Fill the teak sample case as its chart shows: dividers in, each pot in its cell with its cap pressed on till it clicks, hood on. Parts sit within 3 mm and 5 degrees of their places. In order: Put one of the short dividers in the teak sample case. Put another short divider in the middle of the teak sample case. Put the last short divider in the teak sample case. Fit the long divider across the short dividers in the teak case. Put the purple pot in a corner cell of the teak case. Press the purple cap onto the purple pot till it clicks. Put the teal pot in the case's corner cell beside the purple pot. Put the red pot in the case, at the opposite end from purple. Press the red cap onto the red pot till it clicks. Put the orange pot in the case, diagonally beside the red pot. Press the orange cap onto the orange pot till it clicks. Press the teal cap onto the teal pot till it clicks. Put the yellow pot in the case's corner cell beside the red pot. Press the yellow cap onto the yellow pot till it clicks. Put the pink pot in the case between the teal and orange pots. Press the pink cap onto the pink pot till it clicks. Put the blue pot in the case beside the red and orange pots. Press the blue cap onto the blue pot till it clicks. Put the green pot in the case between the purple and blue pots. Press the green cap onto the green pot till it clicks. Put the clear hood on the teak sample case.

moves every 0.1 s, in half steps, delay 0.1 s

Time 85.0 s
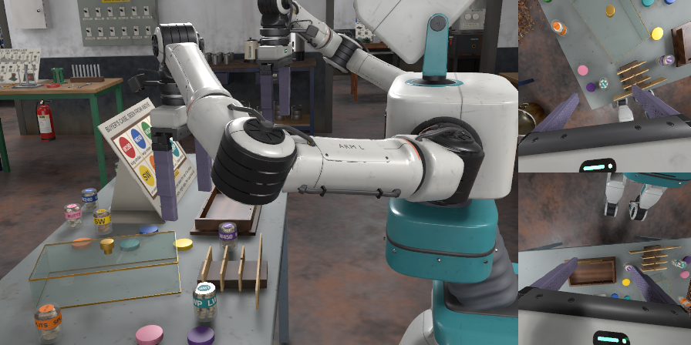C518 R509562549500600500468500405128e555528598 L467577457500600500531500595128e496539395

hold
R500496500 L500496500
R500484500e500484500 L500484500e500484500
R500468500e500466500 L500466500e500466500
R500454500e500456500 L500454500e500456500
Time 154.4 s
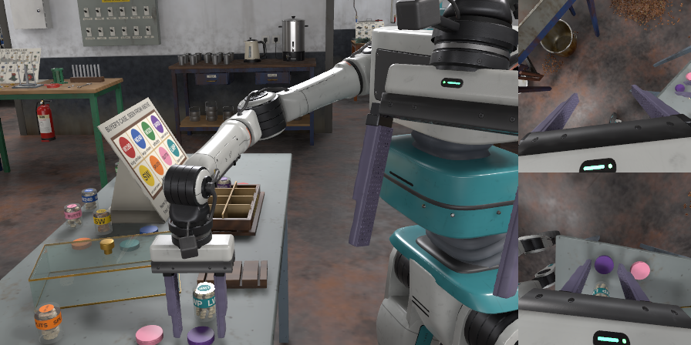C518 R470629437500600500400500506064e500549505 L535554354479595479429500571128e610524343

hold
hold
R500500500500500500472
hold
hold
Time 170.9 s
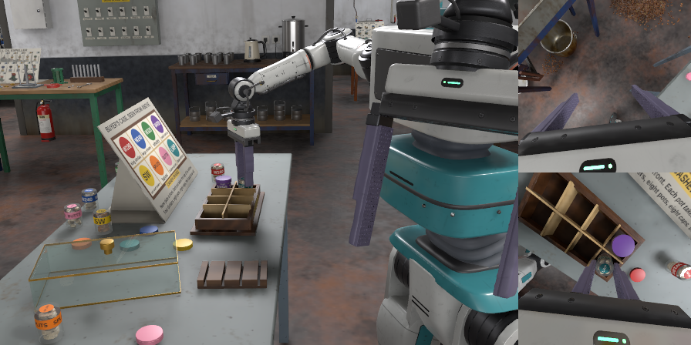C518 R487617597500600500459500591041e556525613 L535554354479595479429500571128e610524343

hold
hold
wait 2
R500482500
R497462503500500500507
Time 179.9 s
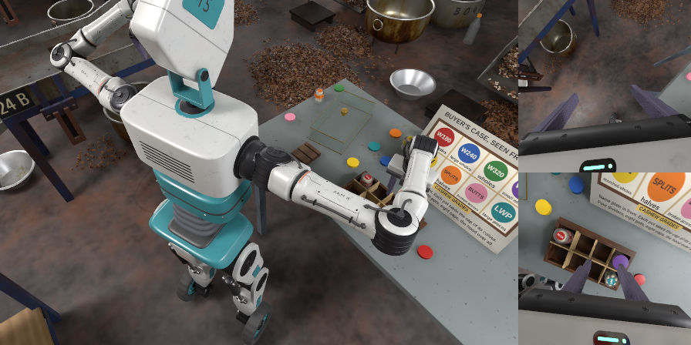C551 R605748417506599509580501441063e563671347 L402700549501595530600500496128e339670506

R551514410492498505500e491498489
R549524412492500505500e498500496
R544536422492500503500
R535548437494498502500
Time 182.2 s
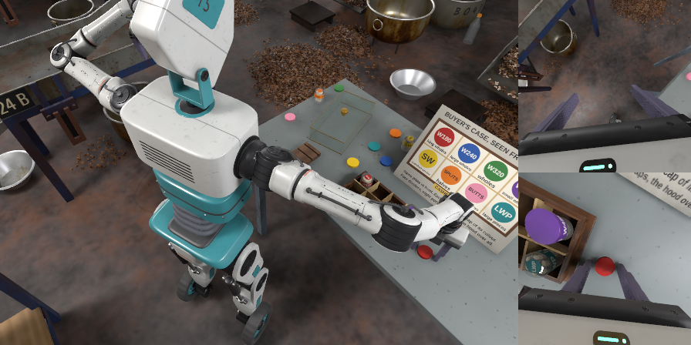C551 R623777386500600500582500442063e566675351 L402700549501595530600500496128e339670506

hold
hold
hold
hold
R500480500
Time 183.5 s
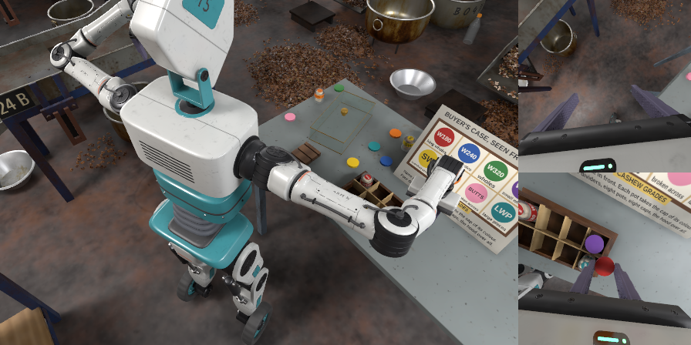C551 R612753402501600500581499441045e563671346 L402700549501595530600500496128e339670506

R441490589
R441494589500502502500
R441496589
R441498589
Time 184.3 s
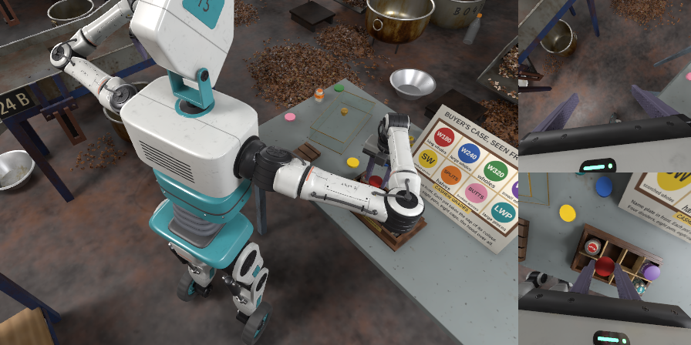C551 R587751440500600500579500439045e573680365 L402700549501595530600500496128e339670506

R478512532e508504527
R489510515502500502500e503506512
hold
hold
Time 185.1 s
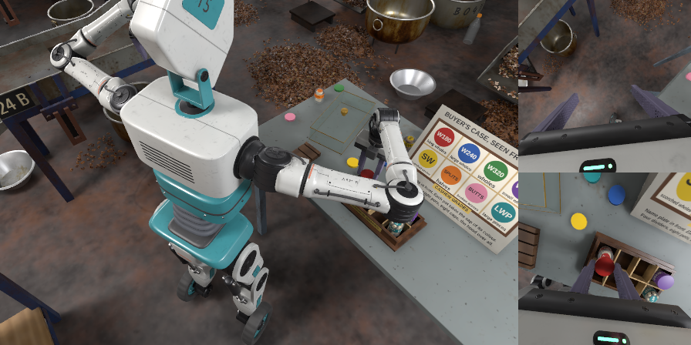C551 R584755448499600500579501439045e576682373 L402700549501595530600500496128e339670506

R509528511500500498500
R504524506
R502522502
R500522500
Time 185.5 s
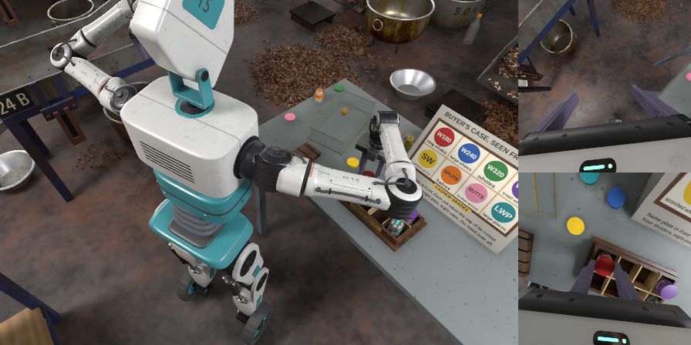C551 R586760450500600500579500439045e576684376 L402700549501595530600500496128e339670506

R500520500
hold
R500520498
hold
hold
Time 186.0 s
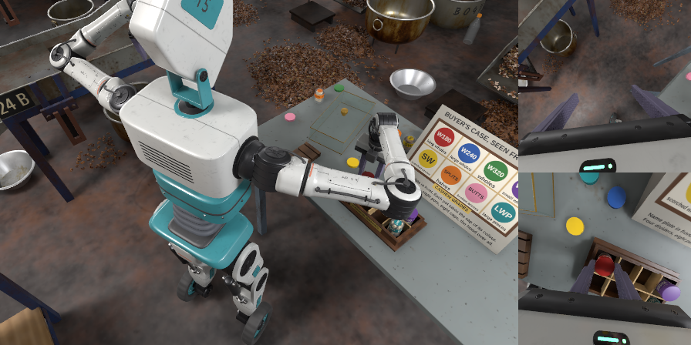C551 R586761450501600501579500439045e576684376 L401700549501595530600500496128e339670506

R500510498
R500502498498500502514
R500500498498500502512
R500500498500500500500
hold
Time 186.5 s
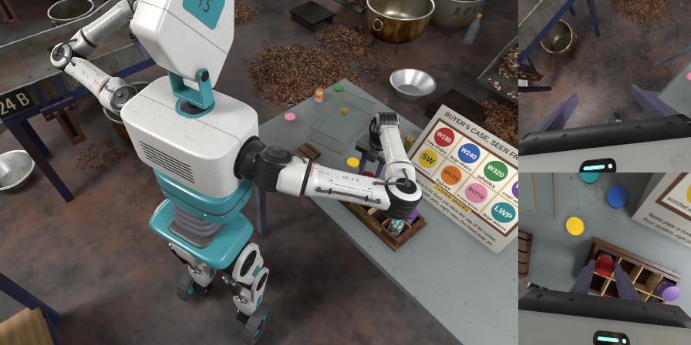C551 R586761450500600500579500439045e576684376 L402700549501595530600500496128e339670506

hold
hold
hold
hold
R498480498
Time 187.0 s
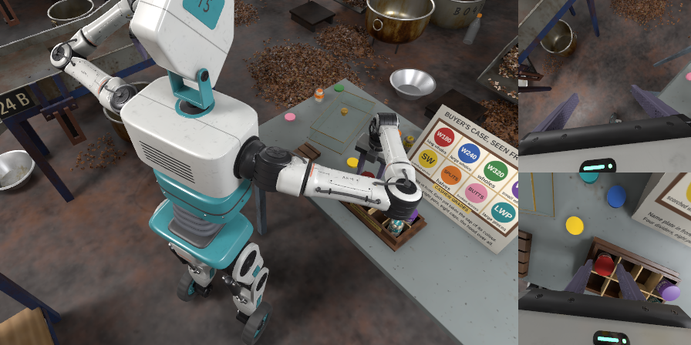C551 R586761450500600500579500439057e576684376 L402700549501595530600500496128e339670506

R493460490500498500500
R477446468500496500500
R459440443500494500500
R450438430500494500500
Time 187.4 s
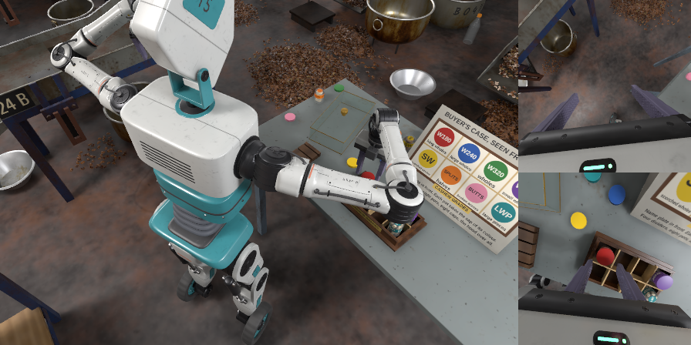C551 R584754447500600500580500440057e575682372 L402700549501595530600500496128e339670506

R446442426498492502500
R446448426498492502500
R451454432498494502500
R462466447498494502500
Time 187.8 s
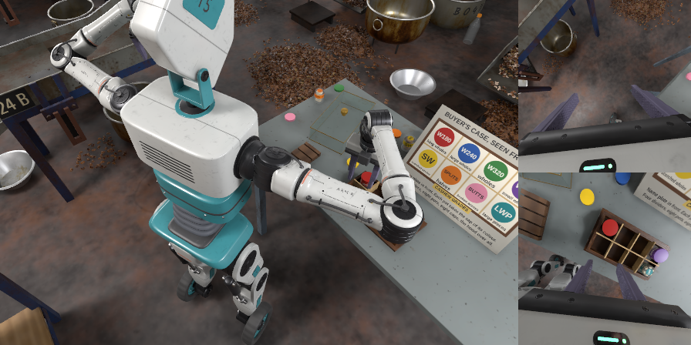C551 R572741432501600501583500445057e569675356 L402700549501596530600500496128e339670506

R475478464
R489490483
hold
R500500500
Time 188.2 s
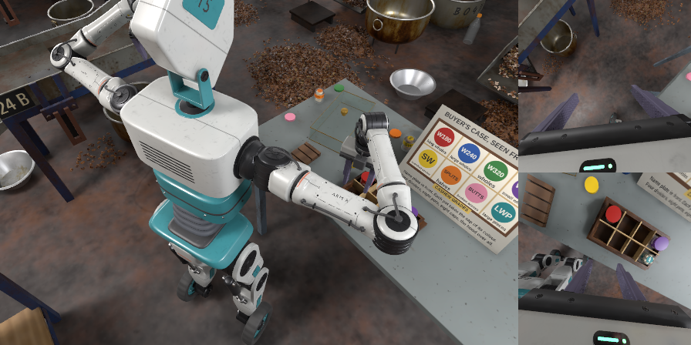C551 R567736423500600500585500447057e564673348 L402700549501595530600500496128e339670506

hold
B500500499
B501500495
B503500487
R500500500 B506500478
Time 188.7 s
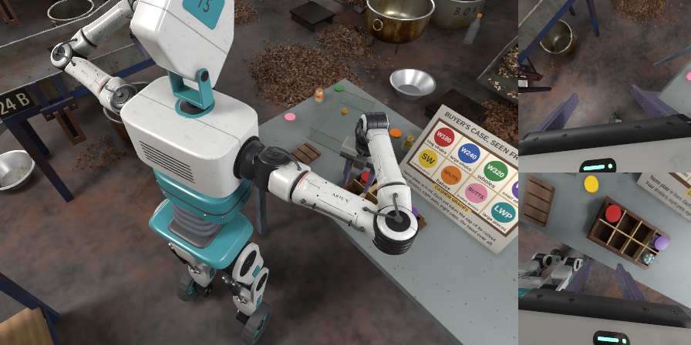C551 R567736423500600500585500447057e564673348 L402700549501595530600500496128e339670507

B508500469
L502500502 B510500460
R500500498 L502500500 B511499452
B513499445
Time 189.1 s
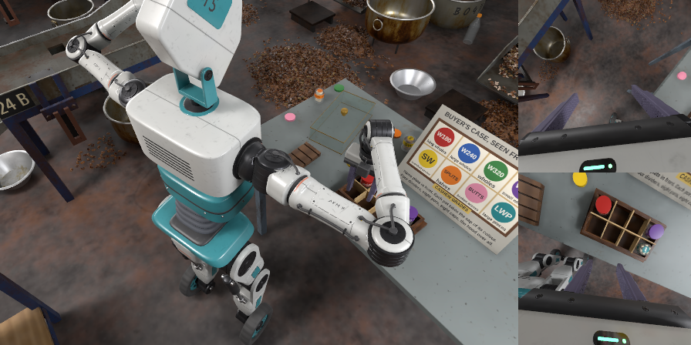C551 R569736414500600500579500439057e559673340 L417700555504595529599500487128e350670518

L502500500 B515499439
B516499433
B517499428
R500500498 L502500498 B518499424
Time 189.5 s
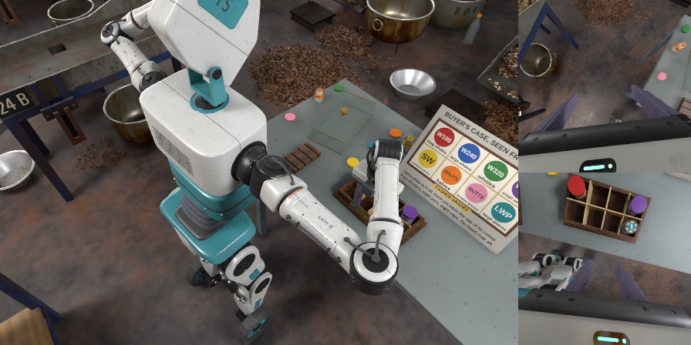C551 R570736399500600500569500427057e547672324 L443700562508596528596500471128e375670539

B519499421
B519498420
B519498419
B519499420
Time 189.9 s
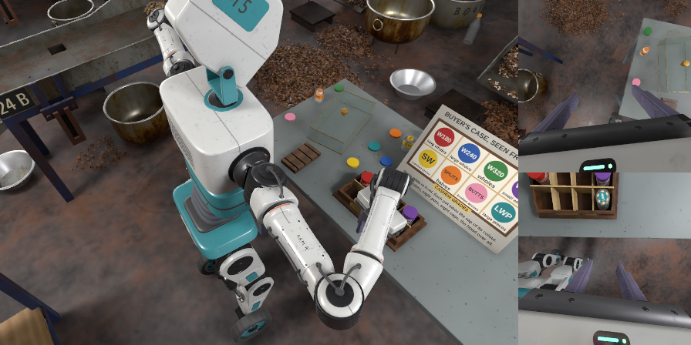C551 R567736373500600500547500412057e528672309 L487700564515596525585500447128e411670558

B519499421
B519499424
B518499428
B516499433
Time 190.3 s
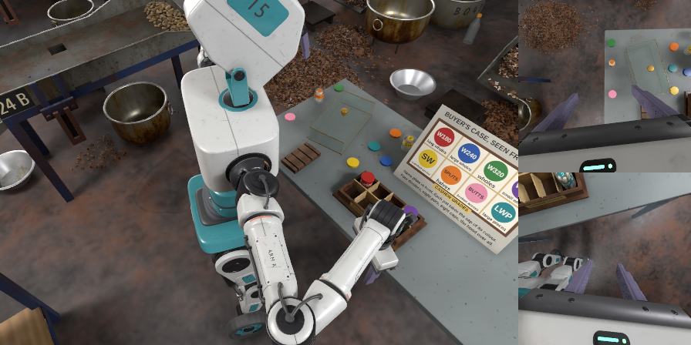C551 R559736351500600500525500403057e505672298 L527700555521596521570500428128e452670568

B514499438
B513499444
R500500500 B512499452
L500500502 B510500460
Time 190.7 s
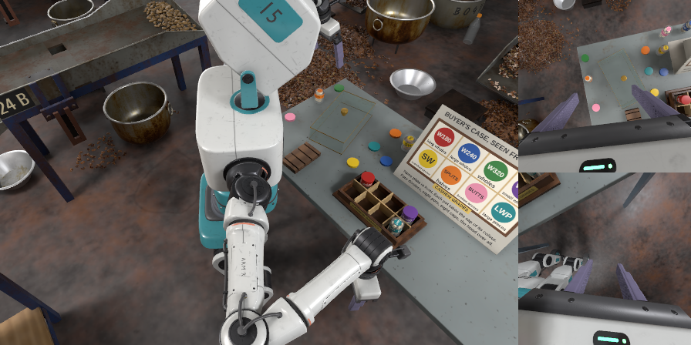C551 R550736337500600500508500400057e486672294 L553700544524596517556500417128e485670569

L498500502 B508500468
R500500502 B506500476
B503500486
R502500500 L498500502
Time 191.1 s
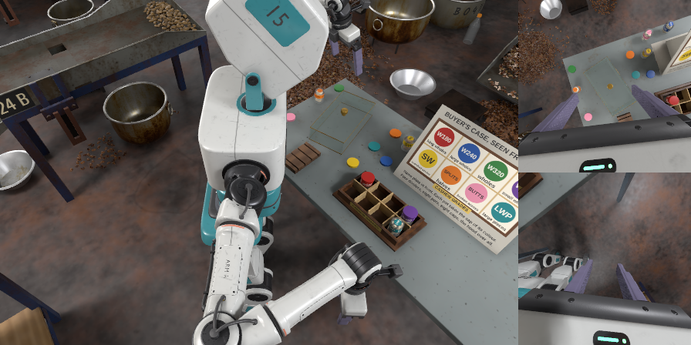C551 R543736328500600500496500400057e476672293 L570700534526596514547500411128e503670567

hold
hold
hold
L500502502500500500460
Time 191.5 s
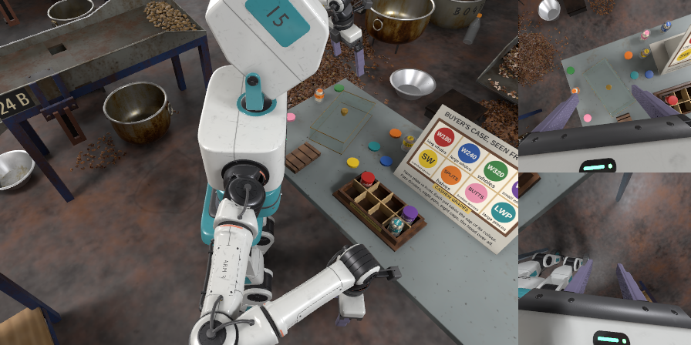C551 R542736327500600500495500400057e475673293 L571700532526595514545500411128e503670567

L495514510498496502460
L492530523498492504460
L487550537496488506500
L482566550495484508500
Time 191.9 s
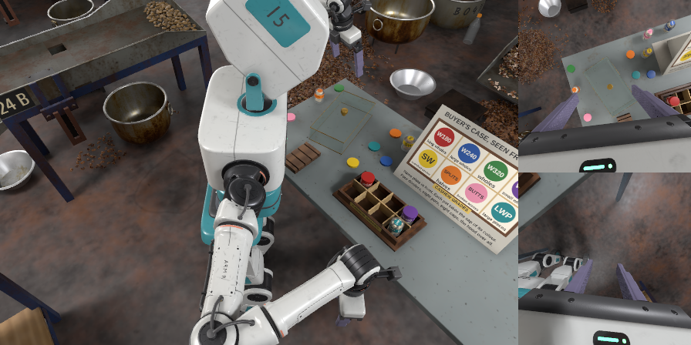C551 R542736327500600500495500400057e475673293 L571702534525596513547500412128e501672567

L476576558495480510460
L475580560493480511468
L477582560493480509500
L477584562493480509500
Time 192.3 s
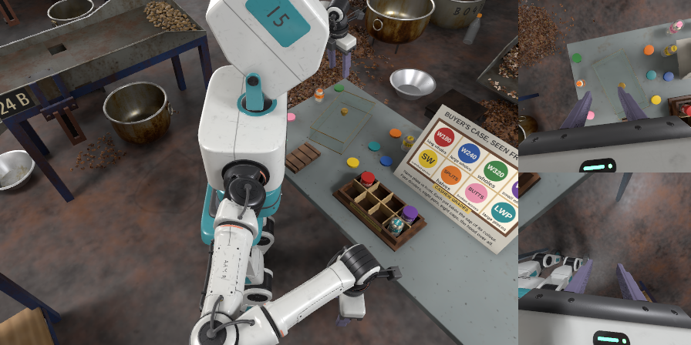C551 R542736327500600500495500400057e475673293 L566719547515598512559500419060e491676568

L477584562493478509500
L477582560491478509500e474508496
L477582560491480509500e480510498
L478582558492480507500
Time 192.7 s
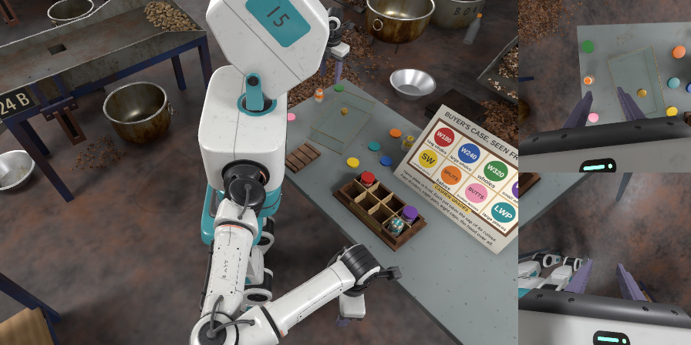C551 R542736327500600500495500400057e475673293 L561738560507600507571500430060e483678568

L480578552494482506500
L483568543494486506500
L490552529496490502500
L495536516498494500500
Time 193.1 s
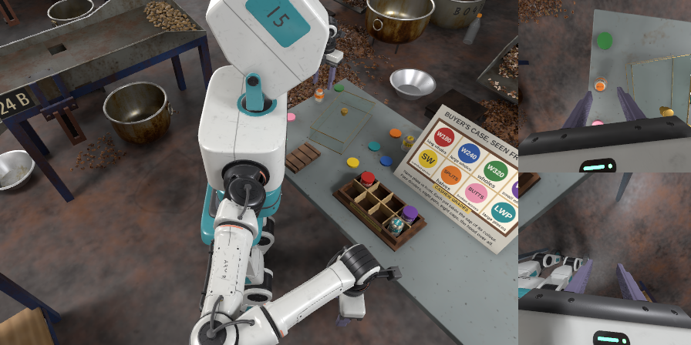C551 R542736327500600500495500400057e475673293 L557755572500600501580501440060e482678567

L496518506
hold
L500500500500500500500
hold
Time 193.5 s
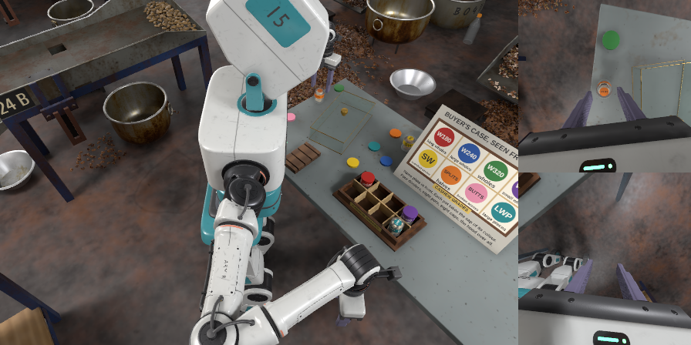C551 R542736327500600500495500400057e475673293 L556760574500600500582500442060e482678567

hold
L498514500
L498528500
L500532502
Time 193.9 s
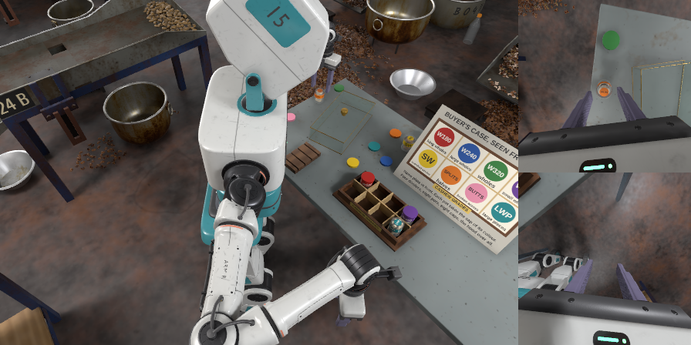C551 R542736327500600500495500400057e475673293 L556761574500600500582500442060e482678567

L500528500
L500516500
hold
hold
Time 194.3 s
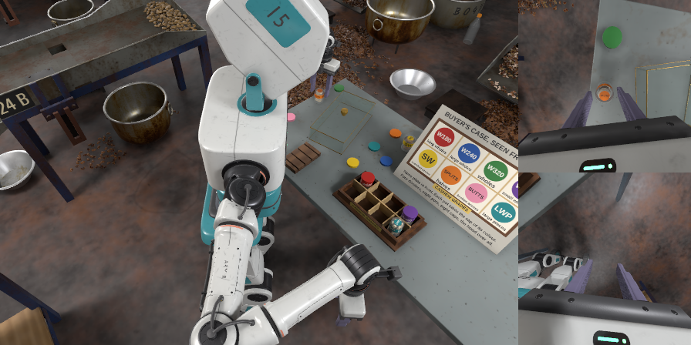C551 R542736327500600500495500400057e475673293 L556766574500600500582500442060e484678568

L500500500500500500475
hold
hold
hold
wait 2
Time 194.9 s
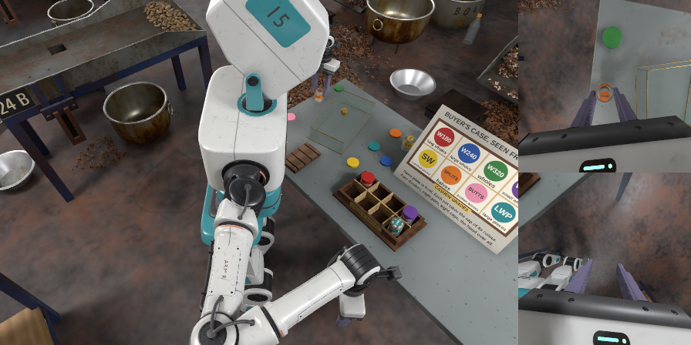C551 R542736327500600500495500400057e475673293 L556766574500600500582500442041e484678568

hold
L500500500500500500494
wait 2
L500478500
L500454498
L501428490e486508497
L504410480
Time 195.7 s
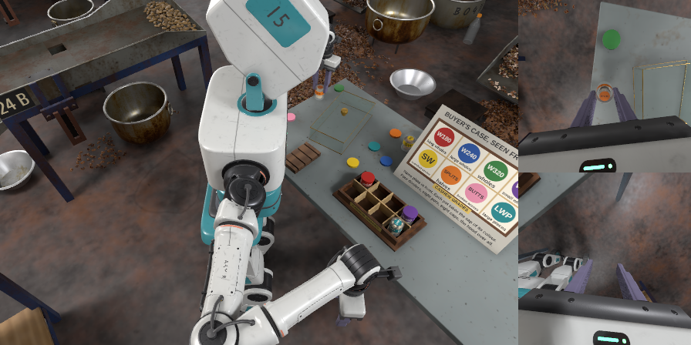C551 R542736327500600500495500400057e475673293 L556762574500600500582500442041e483677568

L509408459
L511418437
L516436417
L518454402
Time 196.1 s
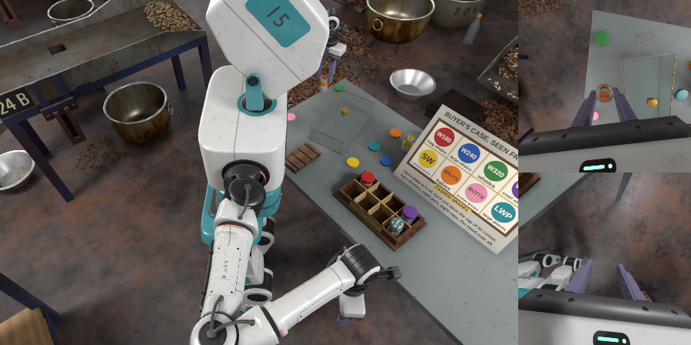C551 R542736327500600500495500400057e475673293 L558741563500600501582500442041e482678567

L520474396
L522488392498502500500
L522496390498502500500
L522498390
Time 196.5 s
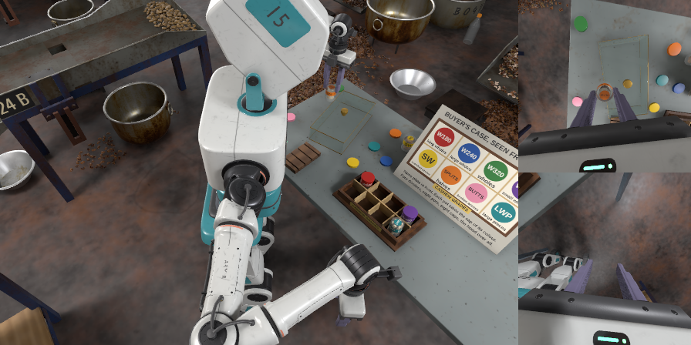C551 R542736327500600500495500400057e475673293 L562736540500600501581500442041e491676568

L522500390
L520500392498502500500e579484484
L520500392e586480475
L522500390e590482471
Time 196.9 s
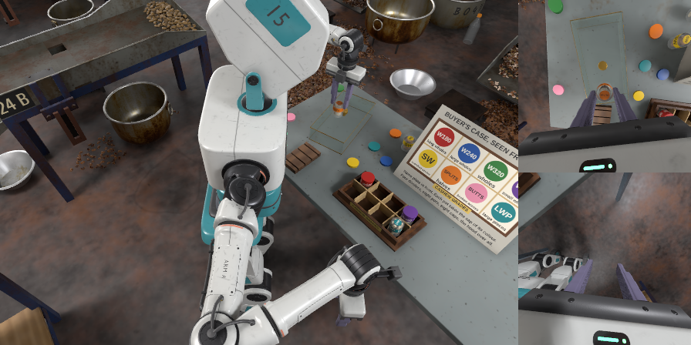C551 R542736327500600500495500400057e475672293 L567736516500600501581501441041e508674566

L522500390e593482461
L522500392
L522498392498502500500
L522498390
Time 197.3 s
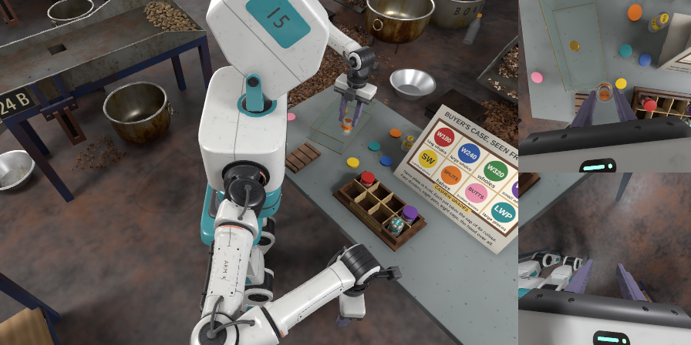C551 R542736327500600500495500400057e475673293 L571736492499600501581501441041e529669557

L522500392
L520500392
L520500392
L522502390500502498500e565486409
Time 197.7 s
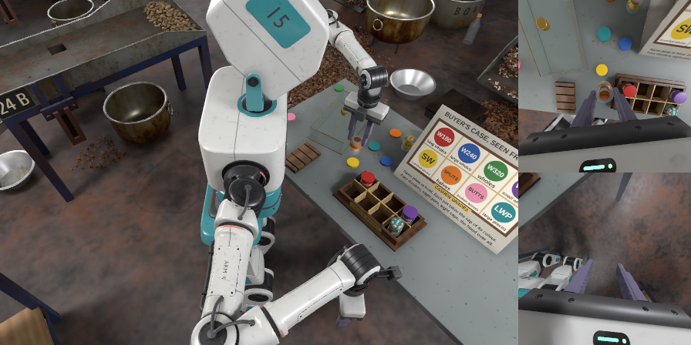C551 R542736327500600500495500400057e475673293 L576736468499600501580501440041e548667541

L522504390
L522508394
L520520398
L519530404498502498500
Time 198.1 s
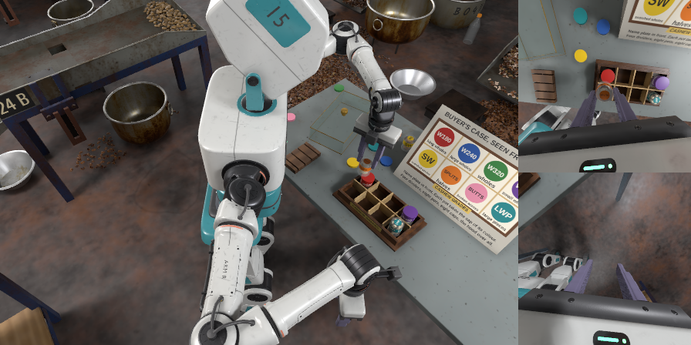C551 R542736327500600500495500400057e475673293 L580737445499600501580501440041e561666519

L516546423
L514556443
L507554467
L503542488
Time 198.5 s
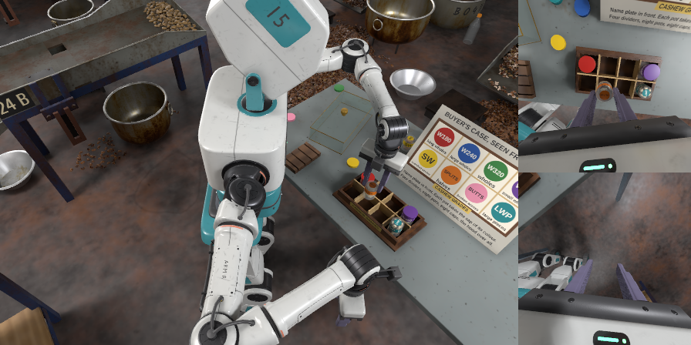C551 R542736327500600500495500400057e475673293 L583746430500600501579501439041e566671502

L502524500
hold
hold
hold
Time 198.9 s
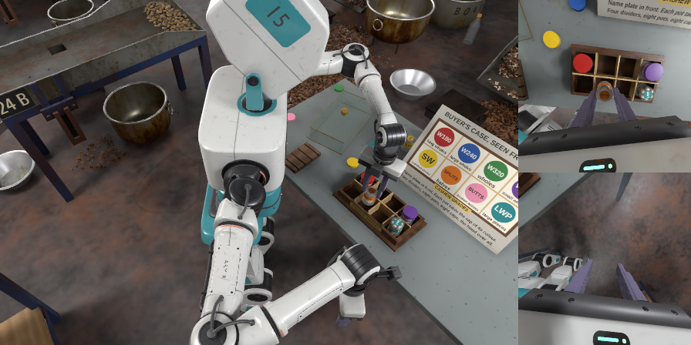C551 R542736327500600500495500400057e475673293 L583752428500600500579500439041e567674501

L500512500
L498528502
L498540502
L498540500
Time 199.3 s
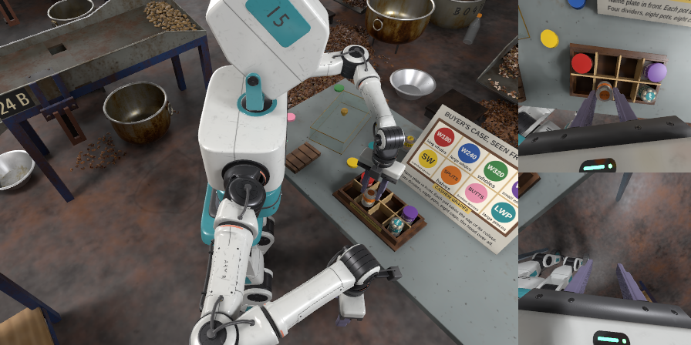C551 R542736327500600500495500400057e475673293 L583756429500600500579500439041e567676501

L500532500
L500520500500500500514
L500510500500500500512
hold
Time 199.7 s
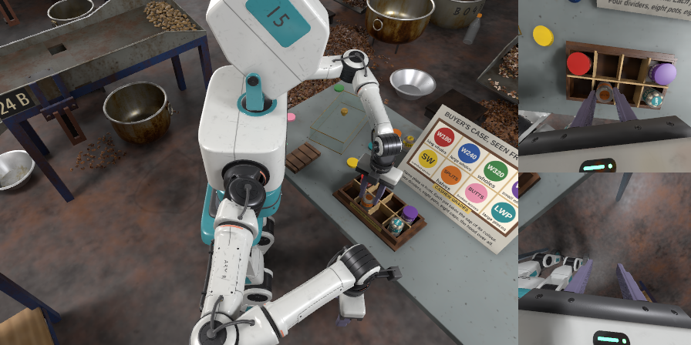C551 R542736327500600500495500400057e475673293 L583762429500600501579500439041e567679500

hold
hold
hold
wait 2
L500480500
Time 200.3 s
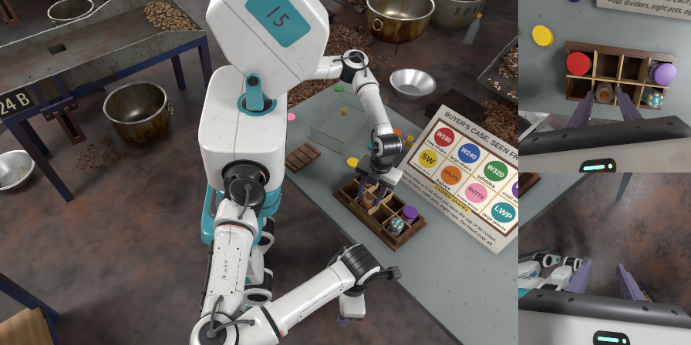C551 R542736327500600500495500400057e475673293 L583762429500600500579500439053e567680500

L500456502
L503432508
L507416515500500500511
L519414537
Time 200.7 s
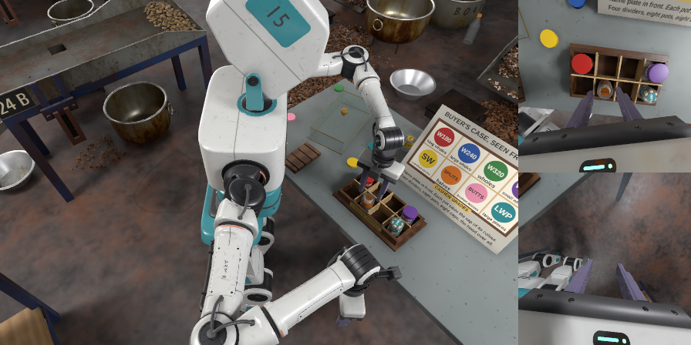C551 R542736327500600500495500400057e475673293 L583756429500600500579500439053e567675502

L529422558
L538442575
L543460587500498502500e479478562
L547478593
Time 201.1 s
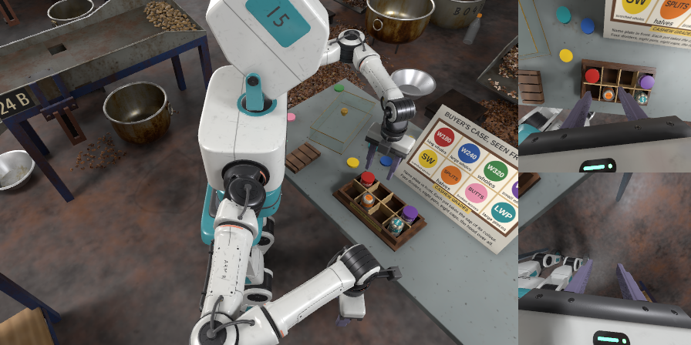C551 R542736327500600500495500400057e475673293 L589737441501600500579500439064e564667512

L548488595
L548496595
L549500594
L550502596502498500500
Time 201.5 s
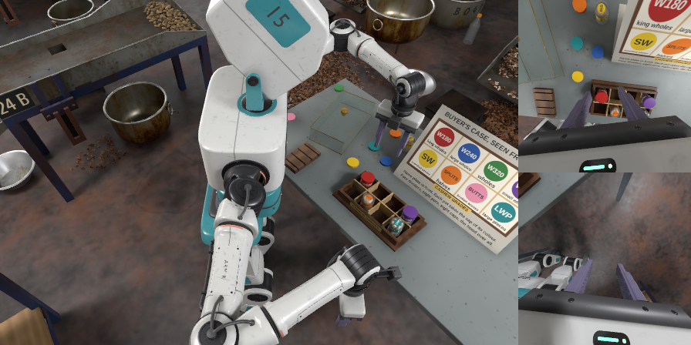C551 R542736327500600500495500400057e475673293 L599733461500600500580500440064e559666525

L548500597
L548500597
L548502597500498498500
L548506595
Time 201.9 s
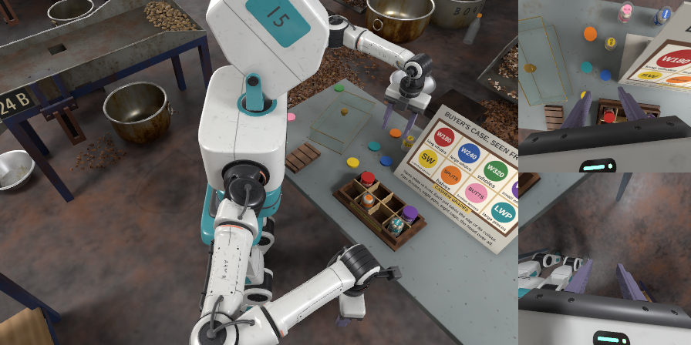C551 R542736327500600500495500400057e475673293 L609734480499600500580501440064e554668532

L548512595
L547524591e500504502
L545540585502498500500
L538554571
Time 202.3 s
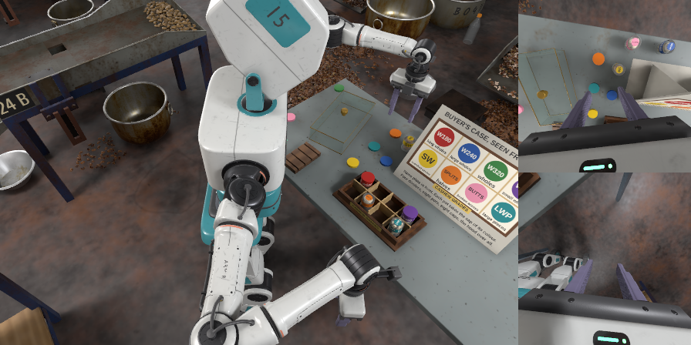C551 R542736327500600500495500400057e475673293 L620737503499600499581500441064e553670535

L528566556
L521574540
L516580529
L510584519
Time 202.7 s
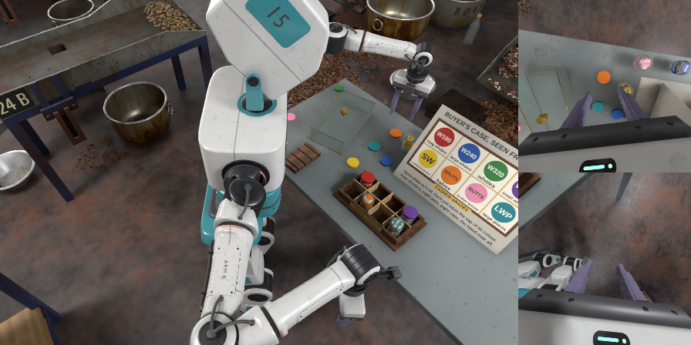C551 R542736327500600500495500400057e475673293 L627750516499600500581501442064e555676533

L507580510
L504564506
L502544502
L500522500
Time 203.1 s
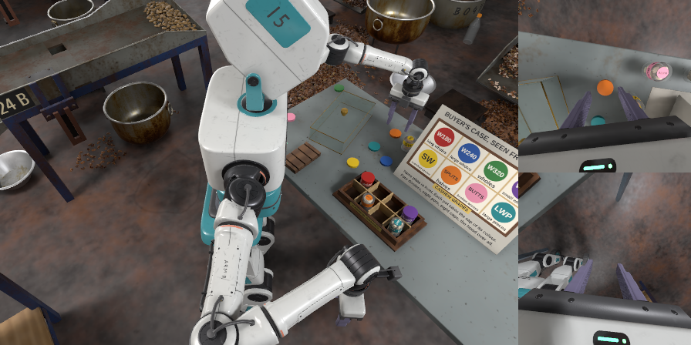C551 R542736327500600500495500400057e475673293 L628767519499600500581501442064e556684530

hold
hold
hold
L502514500
